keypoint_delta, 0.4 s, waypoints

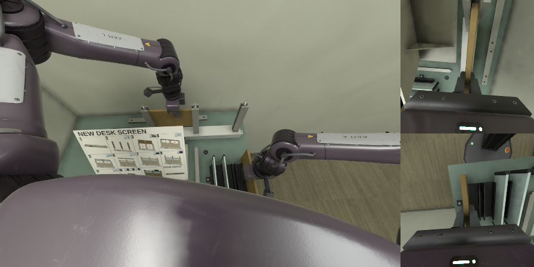R 220 664 144, 0 100 -1, -100 0 -5, 10. L -107 561 406, -1 100 -1, -4 1 100, 10. Base. Camera 772, 0 88 48, 100 0 0

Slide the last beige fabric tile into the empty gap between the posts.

R500500500490500499509500500 L499557499501499492500500511 B500500500
